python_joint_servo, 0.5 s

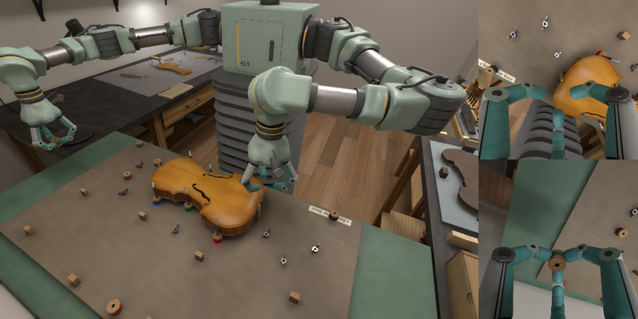R joints 83 49 -82 58 -131 109 68, 588 -456 969, 0 0 -100, 7 100 0, 20, tips 0 -20 131, 14 8 131, -16 8 131. L joints 82 44 -82 114 -133 116 5, 452 199 984, 0 0 -100, 90 -44 0, 39, tips 0 27 132, 24 -14 133, -24 -14 133. Torso joints 412. Base. Camera 845 346 1392, -68 -38 -62, -49 87 0
right.servo_j([1.452, 0.849, -1.425, 1.017, -2.284, 1.911, 1.185])
right.gripper.move(0.020)
right.move_thumb(0.000, -0.020, 0.131)
right.move_index(0.014, 0.008, 0.131)
right.move_middle(-0.016, 0.008, 0.131)
left.servo_j([1.431, 0.767, -1.426, 1.993, -2.327, 2.031, 0.082])
left.gripper.move(0.039)
left.move_thumb(0.000, 0.027, 0.132)
left.move_index(0.024, -0.014, 0.133)
left.move_middle(-0.024, -0.014, 0.133)
torso.move(0.412)
base.move(0.000, 0.000, 0.000)

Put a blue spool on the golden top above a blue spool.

right.servo_j([1.448, 0.813, -1.452, 1.388, -2.285, 1.924, 1.171])
right.gripper.move(0.005)
right.move_thumb(0.000, -0.016, 0.129)
right.move_index(0.006, 0.005, 0.125)
right.move_middle(-0.007, 0.005, 0.126)
left.servo_j([1.419, 0.901, -1.418, 2.095, -2.314, 2.019, 0.068])
left.gripper.move(0.040)
left.move_thumb(0.000, 0.028, 0.133)
left.move_index(0.025, -0.014, 0.132)
left.move_middle(-0.024, -0.013, 0.133)
